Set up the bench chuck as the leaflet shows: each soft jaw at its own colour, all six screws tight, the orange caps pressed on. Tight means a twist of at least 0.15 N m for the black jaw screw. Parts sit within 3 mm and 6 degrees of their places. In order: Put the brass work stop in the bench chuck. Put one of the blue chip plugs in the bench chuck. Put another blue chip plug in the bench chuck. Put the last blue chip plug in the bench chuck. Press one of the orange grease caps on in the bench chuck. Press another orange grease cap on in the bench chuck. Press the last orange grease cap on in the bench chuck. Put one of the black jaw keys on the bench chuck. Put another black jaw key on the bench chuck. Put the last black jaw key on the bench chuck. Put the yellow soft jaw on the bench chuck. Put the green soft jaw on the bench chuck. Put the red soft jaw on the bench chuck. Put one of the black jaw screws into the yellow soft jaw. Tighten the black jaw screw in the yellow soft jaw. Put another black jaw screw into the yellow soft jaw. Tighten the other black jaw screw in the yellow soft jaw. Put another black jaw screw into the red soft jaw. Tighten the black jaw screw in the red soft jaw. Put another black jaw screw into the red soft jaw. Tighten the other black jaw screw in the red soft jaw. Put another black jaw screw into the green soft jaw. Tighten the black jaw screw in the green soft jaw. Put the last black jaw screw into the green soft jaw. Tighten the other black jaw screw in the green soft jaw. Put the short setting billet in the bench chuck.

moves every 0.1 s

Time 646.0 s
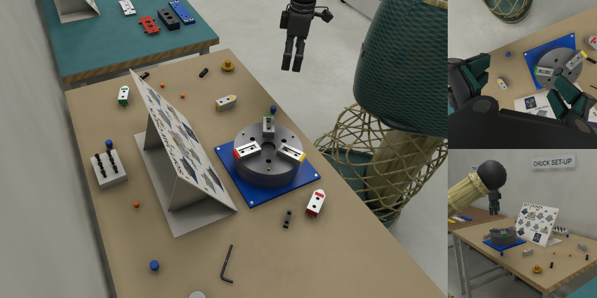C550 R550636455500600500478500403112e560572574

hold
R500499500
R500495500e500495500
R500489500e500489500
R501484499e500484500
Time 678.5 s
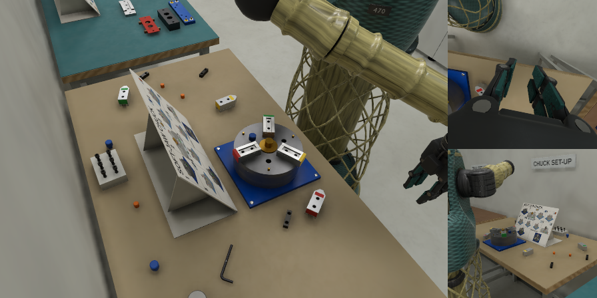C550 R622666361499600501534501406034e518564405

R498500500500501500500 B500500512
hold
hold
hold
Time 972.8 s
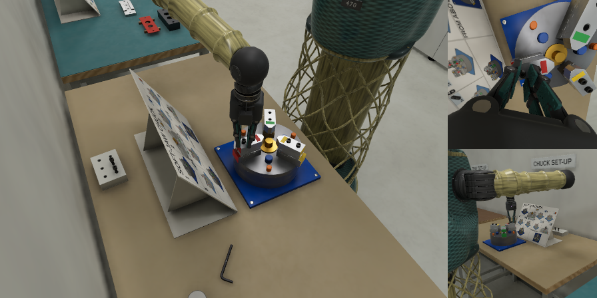C550 R514665403500600500600500491016e448585501

R502499492500478500500e503501493
R504499491500471500500e504501491
R505500491500469500500e503498492
R505500494499477501500e503500493
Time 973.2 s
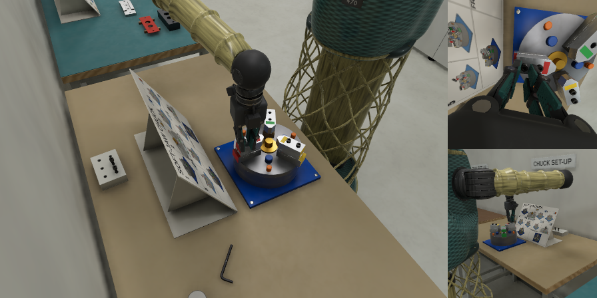C550 R515665399501600500595499530016e449585497

R503499497499489501500e501498497
R501499500500496500500
hold
hold
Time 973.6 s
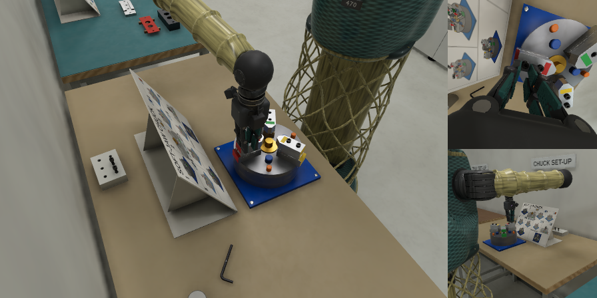C550 R516664399500600500591500540016e450584497

hold
R499500499500512500483
R497500499500525500500
R494500499500537500500e499505503
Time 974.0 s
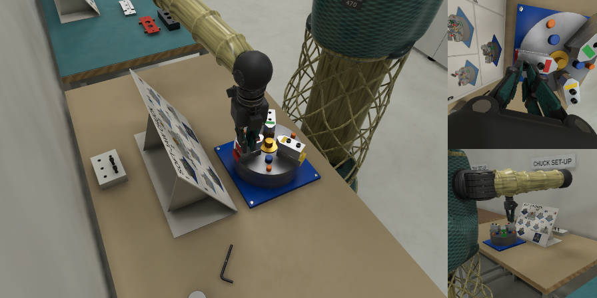C550 R515665398500600500597500523011e449584497

R493500500500546499500e499507504
R492500502500551499500e498505506
R493500503500551500500e497503507
R494500505501551500500e497502507
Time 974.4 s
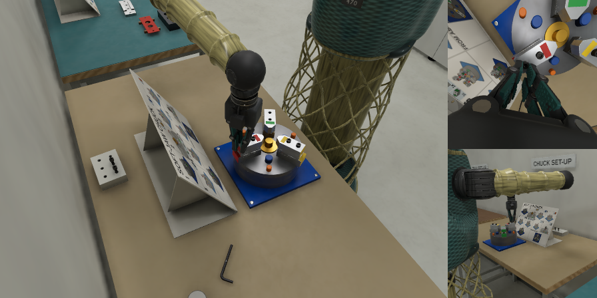C550 R511665399500600499587499451010e448586500

R495500506501551500500e498503506
R496500507501551500500e498503506
R498500507500550500500e497504508
R499500508500549500500e497503508
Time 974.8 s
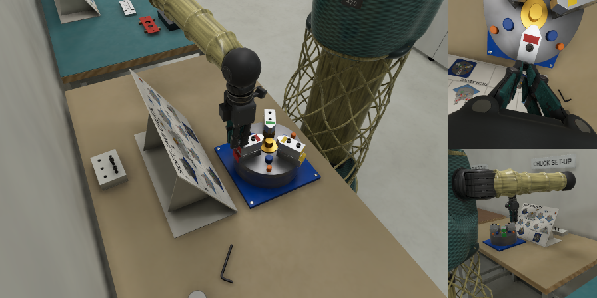C550 R509665402500600499527499404010e447588503

R501500508501548499500e498503506
R502500507501549499500e498505506
R504500507500549499500e498504506
R505500506500549499500e499504504
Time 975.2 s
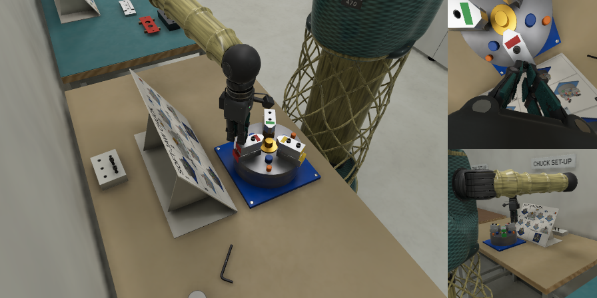C550 R510665405500600499454499411010e446589506

R506500505501549499500e499505503
R507500504501548499500e500505501
R507500502500540499500e500506501
R506500501500530499500
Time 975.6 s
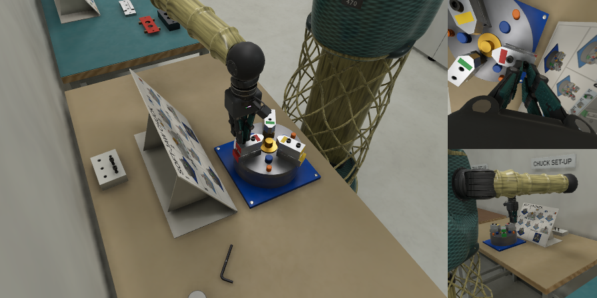C550 R512665408500600500408500461010e446591507

R504500500500517499500
R502500499500506500500
hold
hold
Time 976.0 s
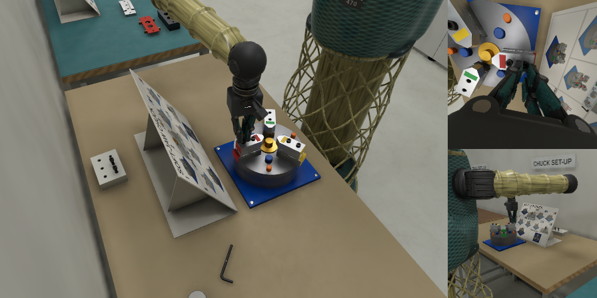C550 R513665408500600500403500476010e446591507

R498500498500489500515
R496500497500476500506
R495500496500464500500e500499500
R495500496500455500500e500499500
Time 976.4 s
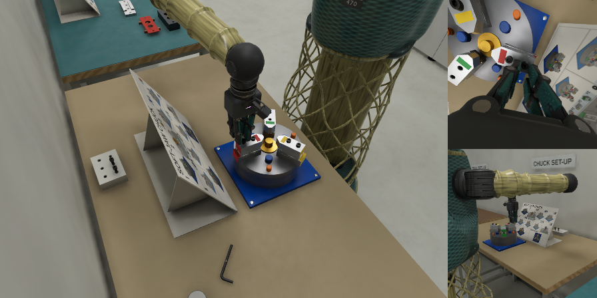C550 R511665407500600500416500446016e446590507

R495500495500452500500e501496497
R496499493500451500500e501495496
R498499492500451501500e501495495
R499500492499451501500e502496494
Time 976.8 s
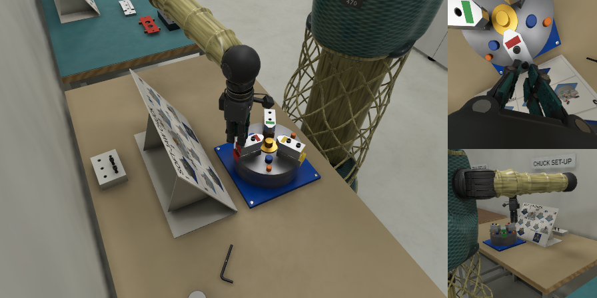C550 R509665404500600500475500403017e447589505

R500500492500451500500e502498494
R501499492500450500500
R504500493500449500500
R505499493500449501500e502496493
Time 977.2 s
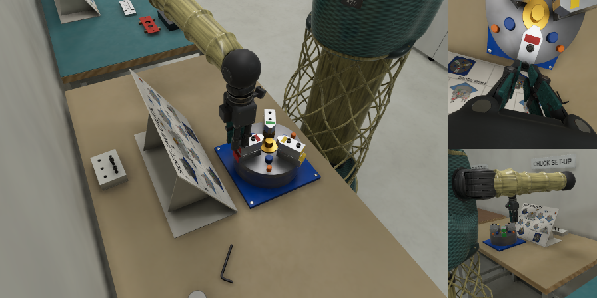C550 R510665401501600500549500413017e448587502

R506499494499449501500e503498492
R507500495500449500500e502498494
R508500497500449500500e503498493
R509500498500449500500e503498493
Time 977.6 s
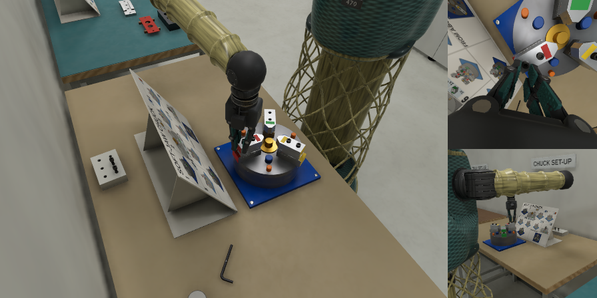C550 R512665398500600500596500473017e449586498

R508501500500456501500
R506499500499468500500
R503498500499481500500
R501500500500493500500
